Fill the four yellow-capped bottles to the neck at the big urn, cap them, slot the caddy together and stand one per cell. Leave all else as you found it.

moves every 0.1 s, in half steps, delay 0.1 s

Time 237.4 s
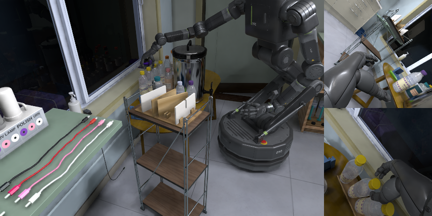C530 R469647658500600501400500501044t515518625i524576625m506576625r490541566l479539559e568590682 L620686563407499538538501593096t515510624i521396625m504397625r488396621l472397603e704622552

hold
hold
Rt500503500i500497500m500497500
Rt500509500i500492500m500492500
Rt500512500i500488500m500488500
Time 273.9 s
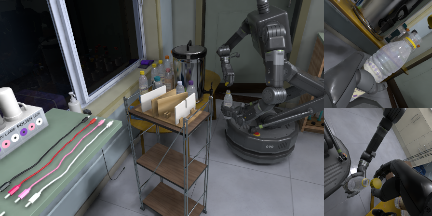C530 R606668617488599501519504402024t515527624i524566625m506566625r490543556l478542550e620642711 L612715623525504597597496475033t518480625i524422628m504443620r486439620l472408608e649652535

R459482526500534525500 L464536510488502477500
R460482523501534524500 L464534508488500477500
R460480523501534524500t501514496 L466534509488500477500
R459480522501534524500t501513496 L471528509490500481500
R459482524501534524500 L476522506490500485500
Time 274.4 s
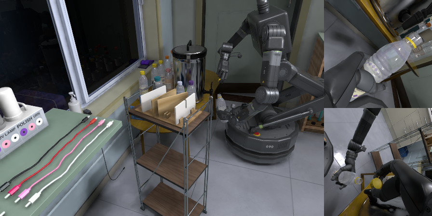C530 R595664623471595508490505401024t515527624i524566625m506566625r490543556l478542550e624642715 L604724625527507596594475475033t518480625i524422628m503443620r486439620l472408608e641653539

R460482523501532522500t501514496 L488512502
R462482522501532522500t501513497
R468484517500528521500
R475488513499522516500t501514497
R484492508500512509500t501513497
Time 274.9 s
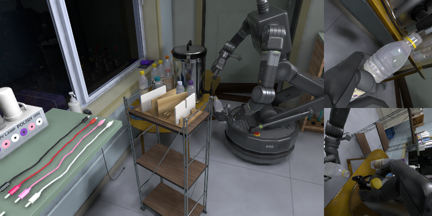C530 R585660629457589519463502407024t515527624i524566625m506566625r490543556l478542550e627645714 L601727626528509596592468477033t518480625i524422628m504443620r486439620l472408608e637653541

hold
R501498502501500502500
hold
hold
R496506502 L495500503502500499500
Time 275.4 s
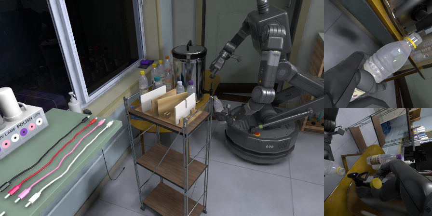C530 R583659630455587521458500409024t515527624i524566625m506566625r490543556l478542550e627645713 L601727626528510596592468477033t518480625i524422628m504443620r486439620l472408608e637653541

R493514504 L486500507
R488522507 L477500512
R486524507 L473498514
R486526507 L475498513502500499500
R488528507 L481500510
